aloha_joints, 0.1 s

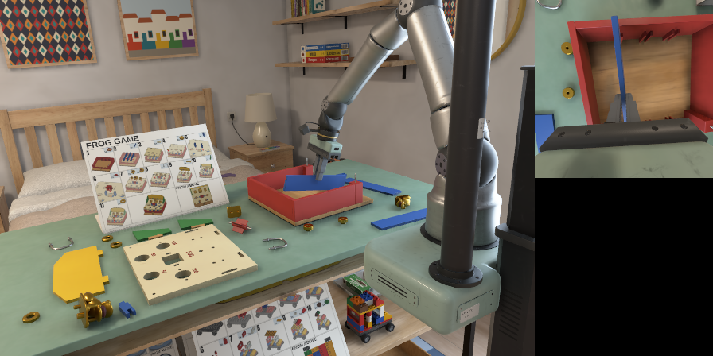R joints 22 29 26 113 1 34 -92, 535 37 113, 13 22 -97, 99 1 13, 7. Torso joints 503. Base. Camera -510 736 502, 86 -43 -29, -46 -88 -7
[0.386, 0.501, 0.447, 1.965, 0.015, 0.590, -1.614, 0.06, 0.503, 0.000, 0.000, 0.000]

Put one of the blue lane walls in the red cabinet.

[0.299, 0.524, 0.383, 1.924, -0.043, 0.627, -1.521, 0.00, 0.503, 0.000, 0.000, 0.000]
